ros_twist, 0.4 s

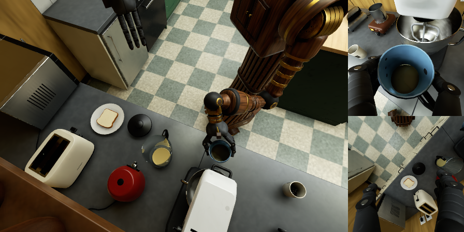R 685 9 536, 0 0 -100, 0 100 0, 126, tips 0 -75 145, 23 74 147, 0 74 147, -23 74 147. L 496 479 193, 11 74 -66, 91 -34 -23, 85, tips 0 50 145, 23 -49 147, 0 -52 147, -23 -51 147. Camera 708 590 974, -10 -41 -91, -94 35 -6

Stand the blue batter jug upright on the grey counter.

right_twist: {linear: {x: 0.000, y: 0.000, z: 0.000}, angular: {x: 0.00, y: 0.00, z: 0.00}}
right_gripper: {position: 0.126}
right_thumb: {thumb_x: 0.000, thumb_y: 0.000, thumb_z: 0.000}
right_index: {index_x: 0.000, index_y: 0.000, index_z: 0.000}
right_middle: {middle_x: 0.000, middle_y: 0.000, middle_z: 0.000}
right_ring: {ring_x: 0.000, ring_y: 0.000, ring_z: 0.000}
left_twist: {linear: {x: -0.098, y: 0.046, z: -0.106}, angular: {x: 0.13, y: -0.41, z: 0.50}}
left_gripper: {position: 0.070}
left_thumb: {thumb_x: 0.000, thumb_y: 0.000, thumb_z: 0.000}
left_index: {index_x: 0.000, index_y: 0.000, index_z: 0.000}
left_middle: {middle_x: 0.000, middle_y: 0.000, middle_z: 0.000}
left_ring: {ring_x: 0.000, ring_y: 0.000, ring_z: 0.000}
